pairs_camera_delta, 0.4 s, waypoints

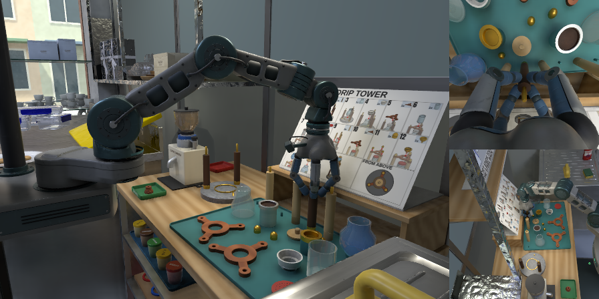R 245 112 867, 0 97 23, 25 -22 94, 20, tips 0 -19 157, 20 0 156, 0 20 157, -20 0 157. Base. Camera 1192, 0 -97 -23

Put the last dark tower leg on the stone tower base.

position x=-8 y=-138 z=-23 rotation rx=+0.1 ry=-3.6 rz=-1.1 grip=-15 thumb thumb_x=+0 thumb_y=+4 thumb_z=-2 index index_x=-8 index_y=+0 index_z=-4 middle middle_x=+0 middle_y=-9 middle_z=-4 ring ring_x=+8 ring_y=+0 ring_z=-4 | base forward=+0 left=+0 turn_left=+0.0
